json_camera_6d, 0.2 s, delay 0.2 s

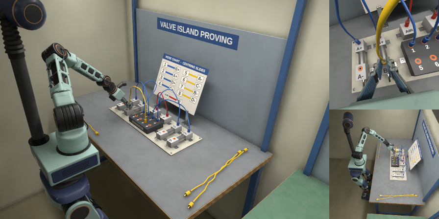R -242 -27 1755, 44 52 73, 64 39 -66, 16. Base. Camera 899, 2 -88 -48
{"arm": {"position": [-0.242, -0.027, 1.755], "rotation": [0.624, -0.764, 0.160, 0.643, 0.386, -0.662], "gripper": 0.016}, "base": [0.000, 0.000, 0.000]}

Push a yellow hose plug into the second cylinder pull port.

{"arm": {"position": [-0.242, -0.028, 1.754], "rotation": [0.626, -0.762, 0.164, 0.643, 0.386, -0.662], "gripper": 0.030}, "base": [0.000, 0.000, 0.000]}
